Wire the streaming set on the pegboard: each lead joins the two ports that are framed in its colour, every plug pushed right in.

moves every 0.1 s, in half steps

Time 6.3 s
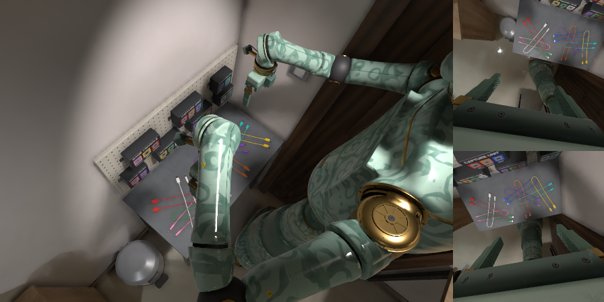C562 R548689409500600500563500578110e615659419 L508665317500600500562500578110e515624246

hold
B501503500
B503509501
R499500498 L499500498 B505519502
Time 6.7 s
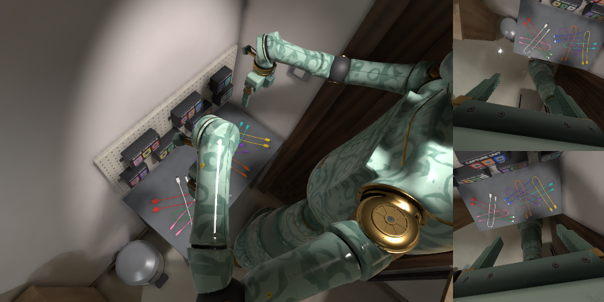C562 R546689408500600500563500578110e613659418 L507665316499600500562500578110e514624245

B508528503
B511536504
B513542505
B514547506
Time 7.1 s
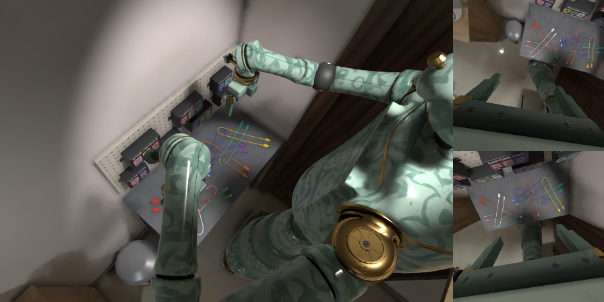C562 R530690396500600500562500579110e599659408 L491665303500600500561500579110e502624234

B515551506
B515553506
B515553506
B515551506
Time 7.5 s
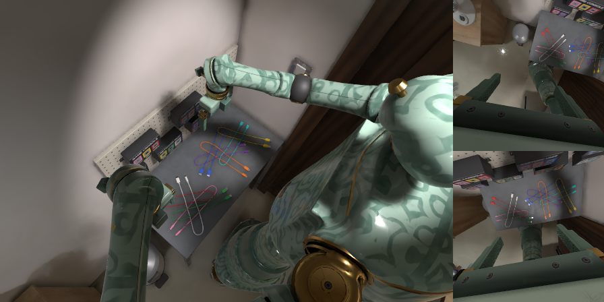C562 R509689380500600500560500580110e578659394 L472665286500600500559500580110e484624218

B514548506
B512543505
B511537504
B509529503
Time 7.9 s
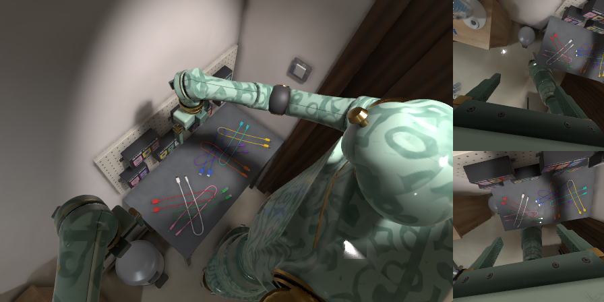C562 R492690367501600500559499581110e560659382 L457665273500600500558500581110e469624204

B506520502
B503510501
hold
hold
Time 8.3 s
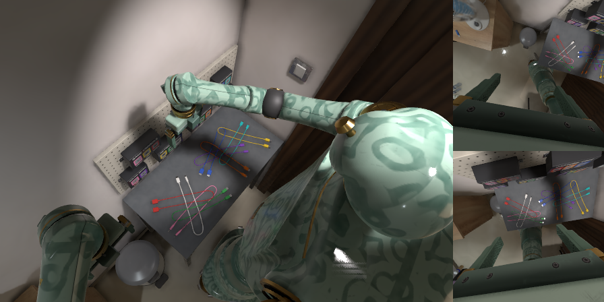C562 R489690365500600500559499581110e555659378 L454665270500600500558500581110e465624200

hold
hold
hold
hold
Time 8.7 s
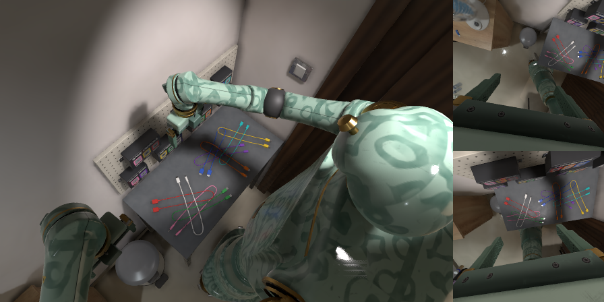C562 R489690365500600500559500581110e555659378 L454665271500600500558500581110e465624200

L501502506502502504500
L505504524506504508500
L506510544512510516500e495500512
L507514564519516524500e491496518
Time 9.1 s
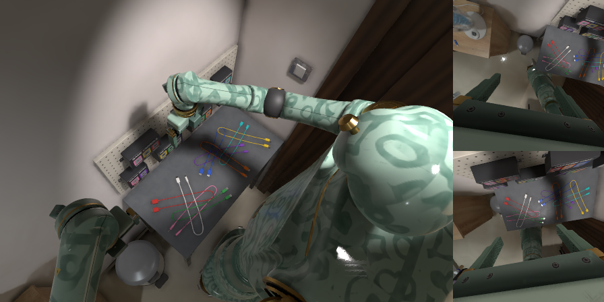C562 R489689365500600500559500581110e555659378 L455667278491599507562500578110e464625202

L510510578525522528500e490498521
L517504588530528530500e490500525
L524496589532530529500e491502522
L529490577529530523500e494504519
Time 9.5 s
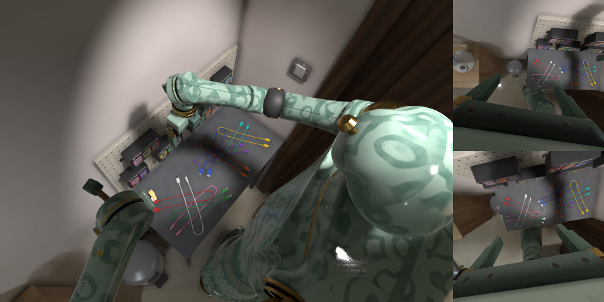C562 R489690365500600500559500581110e555659378 L458668296474592531577500564110e462625207

L528488557524524517500e496502511
L518492531514516511500e498500505
L505496511e499500498
Le500498500
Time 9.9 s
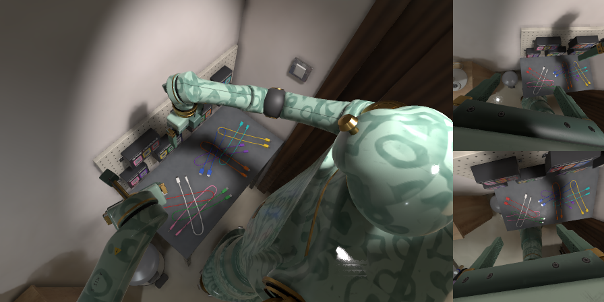C562 R489689365500600500559500581110e555659378 L461666302472587541583500556110e461625209

hold
L503500501
hold
R503496505501500502500
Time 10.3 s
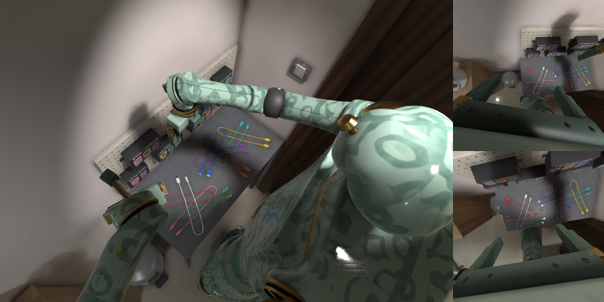C562 R489689365500600500559500581110e555659378 L461666302472587541583500556110e461624210

R509490518502500508500e517498521
R517480534504498513500e535494539
R527470545504494518500e549488554
R536464551507492523500e565484564
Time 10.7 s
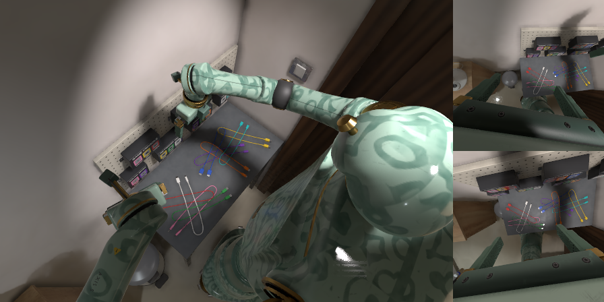C562 R493684373489599503556504582110e562658386 L461667302472587541583500556110e461624209

R545458551511490526500e580478567
R553452545513484527500e592470568
R560450535514480529500e597464561
R563454523515478526500e597462552
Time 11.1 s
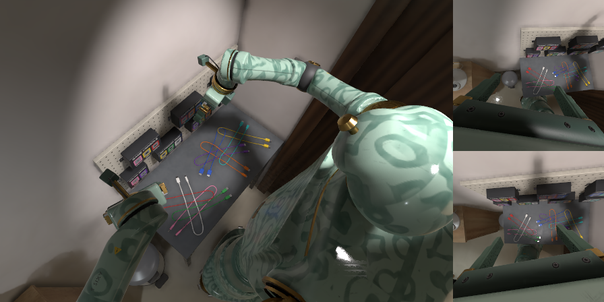C562 R504675381469595510546506588110e582652400 L461666302472587541583500556110e461624209

R561458510515478522500e592460542
R555466499513478518500e581462529
R547474492511480513500e568468520
R536482491508486507500e548476512
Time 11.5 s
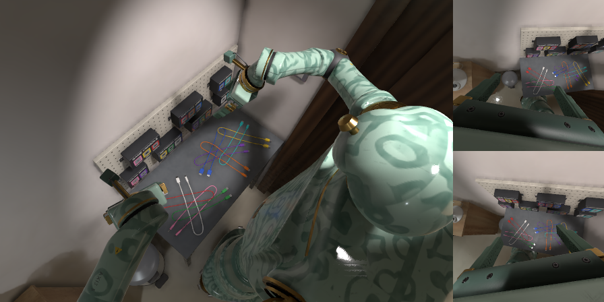C562 R517667382453587514529501596110e600644407 L462666302472587541583500556110e461625209

R520490495504492504500e524486504
Re510494502
hold
hold
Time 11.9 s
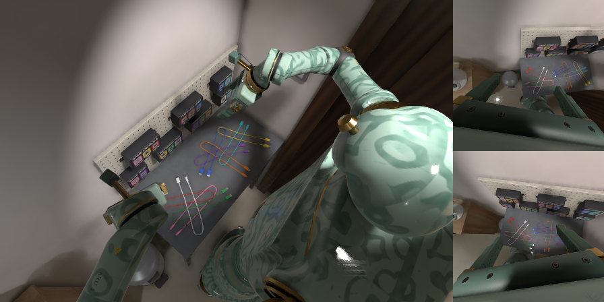C562 R518666381452586513527500596110e604642408 L461666302472587541583500556110e461624209

hold
hold
R502502499 L502502499
R500510500e499502503 L502510499e501514497
R500518500e500508504 L500518500e501524497
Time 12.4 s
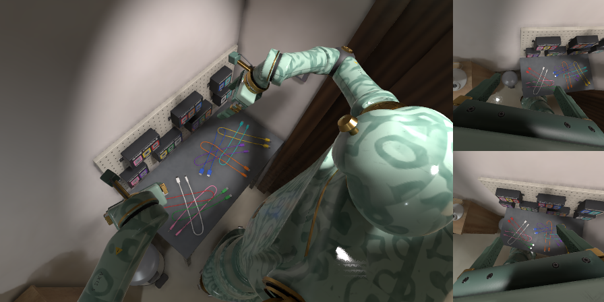C562 R518667381452587513527500596110e604642408 L462667302472587541583500556110e461626209

R500524500e500516504 L499524498e501530497
R500528500e501522502 L500528500e501534497
R502536499e501528502 L502536499e502538499
R502542499e501532502 L500542500e502544499
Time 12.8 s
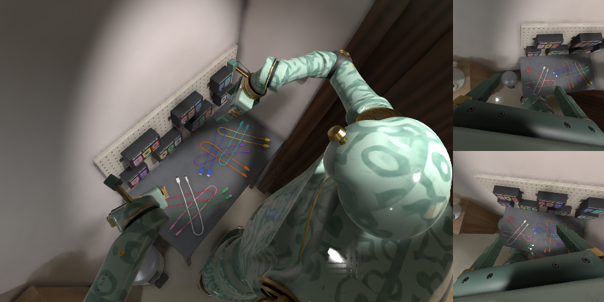C562 R518674381452587513527500596110e604647409 L461674302472587541583500556110e461633209

R502548499e503538501 L500548500e501548497
R500548500e503538501 L500548500e501546497
R500544500e501536502 L502544499e501544497
R500540500e499536503 L502540499e500542500
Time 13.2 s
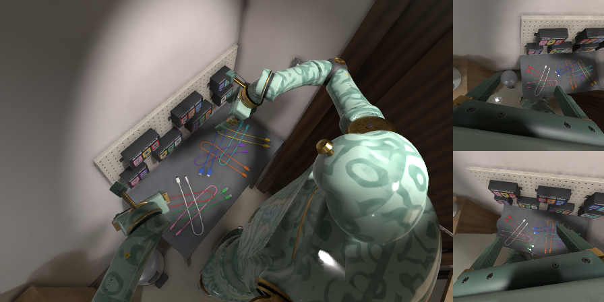C562 R518685381452587513527500596110e605655409 L461685302472587541583500556110e461643209

R502542499e498538501 L500540500e500544500
R502540499e498538501 L500540500e500544500
R500540500e498538501 L500542500e499544498
R500542500e498538501 L502542499e499544498
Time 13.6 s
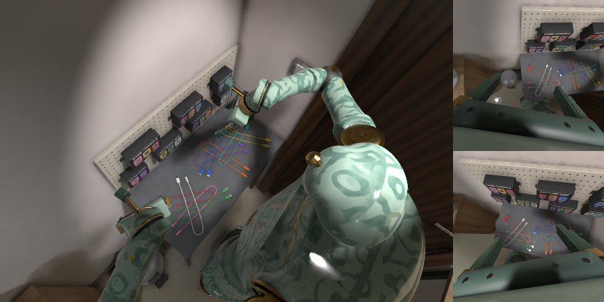C562 R518694381452587513527500596110e605664410 L461694302472587541583500556110e461653209

R500542500e500540500 L502542499e499544498
R502540499e500538500 L500538500e499540498
R502536499e499534503 L500536500e500538500
R502540499e499538503 L500542500e499542498
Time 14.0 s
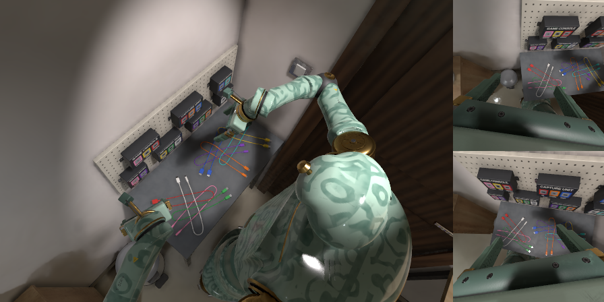C562 R518703381452587513527500596110e605672410 L461703302472587541583500556110e461662210

R500542500e498540501 L500542500e499544498
R500538500e498536501 L500538500e500542500
R500534500e497532504 L502534499e500536500
R502538499e497538504 L502538499e497540499
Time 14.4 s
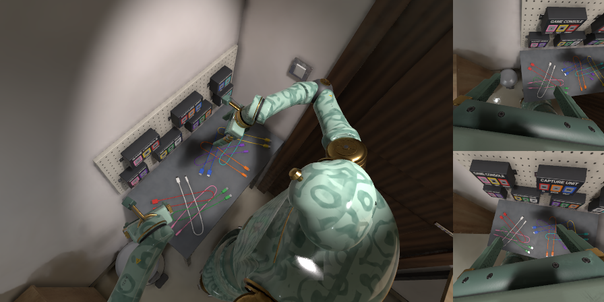C562 R518712381452587513527500596110e605681410 L461712302472587541583500556110e460671210

R502544499e499542503 L502544499e497546499
R500546500e498542501 L500546500e497548499
R500540500e496540502 L500540500e498544501
R500540500e496540502 L500540500e497542499
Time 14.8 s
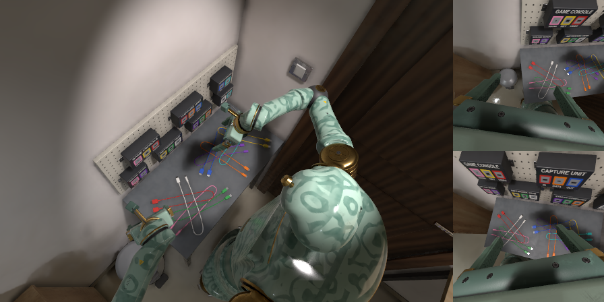C562 R518722381452587513527500596110e604690411 L461722302472587541583500556110e460681210

R502540499e497540504 L502540499e497542499
R502544499e497542504 L502544499e497546499
R500546500e497542504 L500544500e497546499
R500544500e497540504 L498542501e497544499
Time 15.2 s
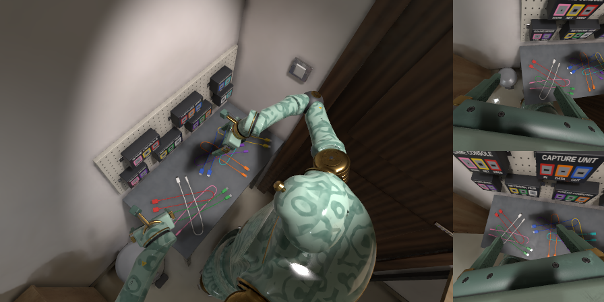C562 R518732381452587513527500596110e604699412 L461732302472587541583500556110e459691210

R500538500e497538504 L500540500e497542499
R500536500e497536504 L502538499e497540499
R502538499e497536504 L502538499e496540500
R502540499e496538504 L500540500e496542500
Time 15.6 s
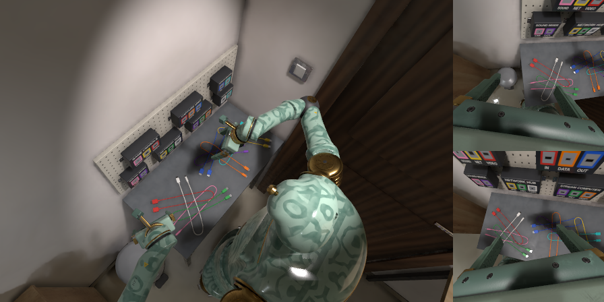C562 R518740381452586513527500596110e604707412 L461740302472587541583500556110e459700210

R500542500e496540504 L500540500e496544500
R500540500e496540504 L500540500e496544500
R502540499e496540504 L500542500e496544500
R502540499e496538504 L500540500e494542501
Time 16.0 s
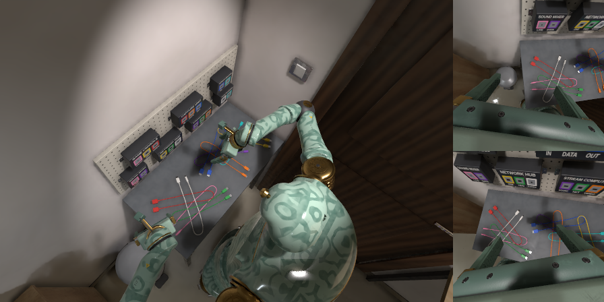C562 R518749381452587513527500596110e603716413 L461750302472587541583500556110e457710210

R500536500e495536507 L502534499e494540501
R500532500e493534508 L502530499e493540504
R500524500e494526505 L500524500e495532503
R502516499e497518504 L500516500e498522501
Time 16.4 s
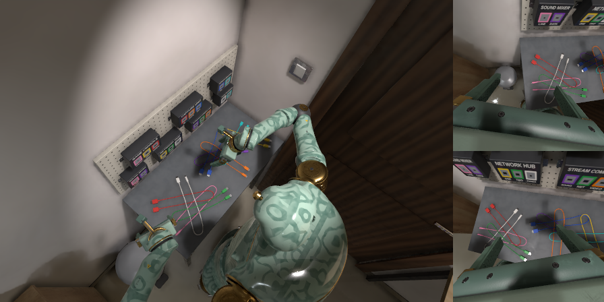C562 R518757381452587513527500596110e602723415 L461756302472587541583500556110e456719211

R502508499e498508501 L502510499
hold
hold
hold
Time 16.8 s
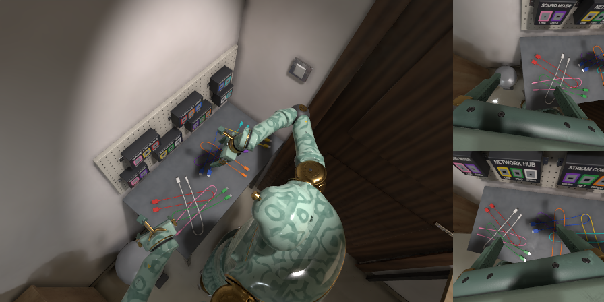C562 R518758381452587513527500596110e602724415 L461758302472587541583500556110e456720211

E490494
E464480
E432462
E405448
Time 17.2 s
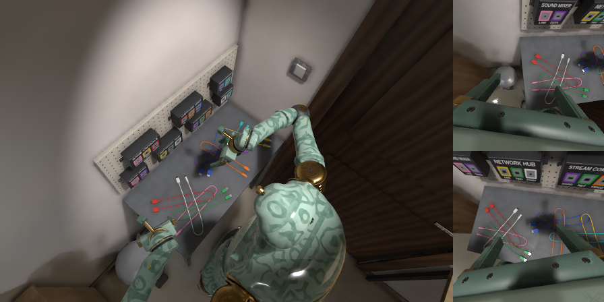C562 R518758381452587513527500596110e602724415 L461758302472587541583500556110e456720211

E395442
E405447
E434463
hold
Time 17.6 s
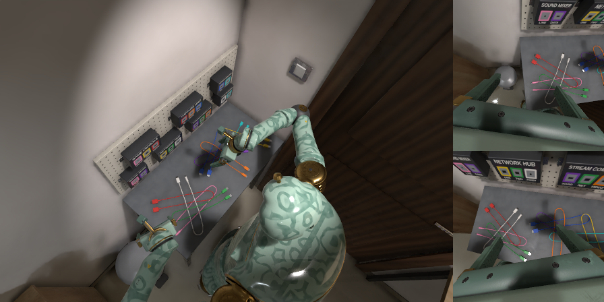C562 R518758381452587513527500596110e602724415 L461758302472587541583500556110e456720211

hold
hold
hold
hold
hold
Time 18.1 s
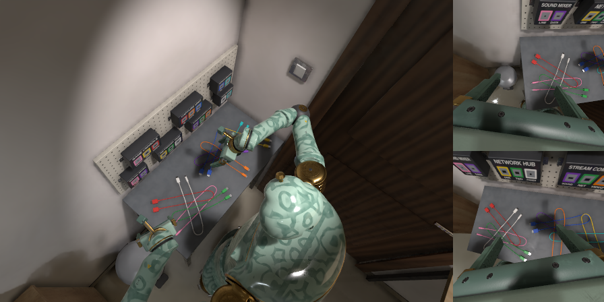C562 R518758381452587513527500596110e602724415 L461758302472587541583500556110e456720211

R514510499500478500460 L474506480502500501500
R528518500501454498460 L449516461
R534522497500440500460 L443518455
R533522496500436500460 L450514462
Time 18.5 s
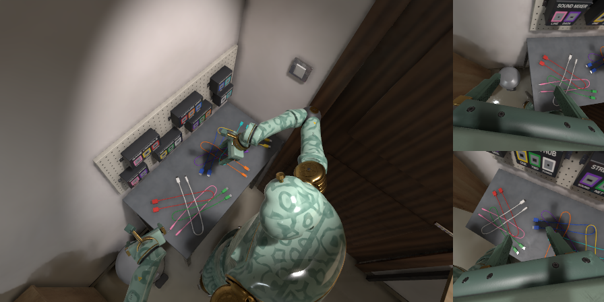C562 R524762381451587496493500600070e614724414 L451761295472586542583500556110e461720201

R531522499500434500460 L470508480
R531522499500432500500 L490504494
R530522501502434501500
R530520501501434503500
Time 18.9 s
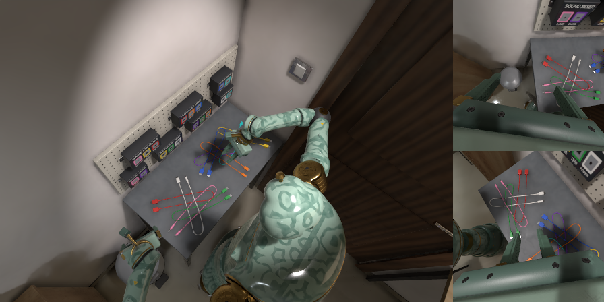C562 R530767381458587473445500584030e623722412 L449762293472586542583500556110e463719198

R530518501500432500500
R530518501500432500500
R529520503500434500500
R530520504500432500500
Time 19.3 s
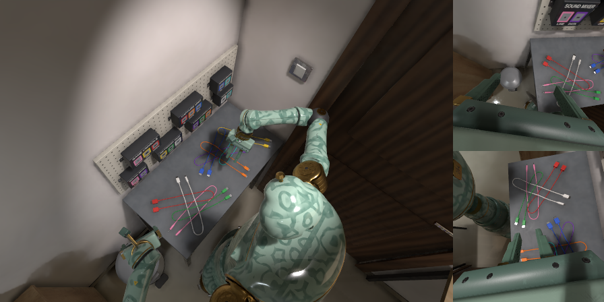C562 R537771381477587456412500547030e622724412 L449762293472586541583500556110e462719198

R529518505500432500500
R528518507502434501500
R529520510502434501500
R528518512501434498500
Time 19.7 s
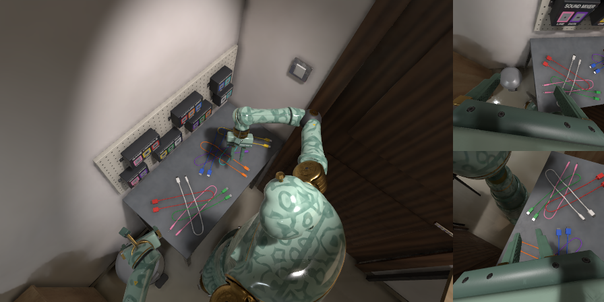C562 R543775383501586450400500497030e616728413 L449762293472586541583500556110e462719198

R527518513501434498500
R526520515502434501500
R525520517502434501500
R526518520501434498500
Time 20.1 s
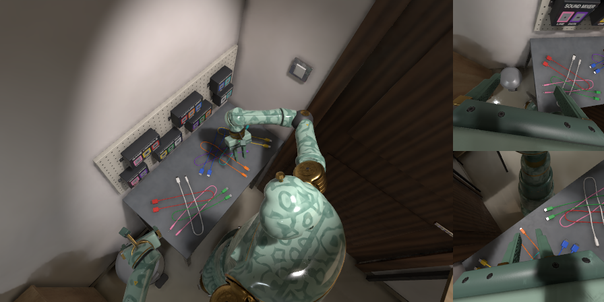C562 R549779387525587457414500449030e608731413 L449762293472586541583500556110e462719198

R524520523501434498500
R521520524500434500500e473498503
R520520525502436501500e476486505
R521522528502436501500e478480506
